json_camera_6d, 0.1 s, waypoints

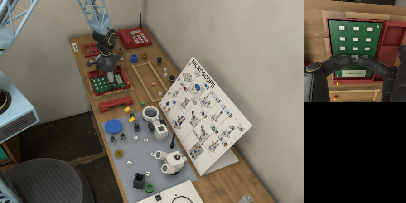R -231 -113 1322, -8 64 76, -38 -73 57, 10, tips 0 -18 158, 30 109 169, 0 15 160, -30 110 169. Base. Camera 933, 5 -69 -72
{"arm": {"position": [-0.231, -0.113, 1.322], "rotation": [-0.922, 0.244, -0.302, -0.380, -0.725, 0.574], "gripper": 0.010, "thumb": [0.000, -0.018, 0.158], "index": [0.030, 0.109, 0.169], "middle": [0.000, 0.015, 0.160], "ring": [-0.030, 0.110, 0.169]}, "base": [0.000, 0.000, 0.000]}

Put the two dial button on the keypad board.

{"arm": {"position": [-0.231, -0.110, 1.326], "rotation": [-0.922, 0.244, -0.302, -0.380, -0.725, 0.574], "gripper": 0.000, "thumb": [0.000, -0.016, 0.157], "index": [0.030, 0.108, 0.169], "middle": [0.000, 0.011, 0.158], "ring": [-0.030, 0.113, 0.166]}, "base": [0.000, 0.000, 0.000]}
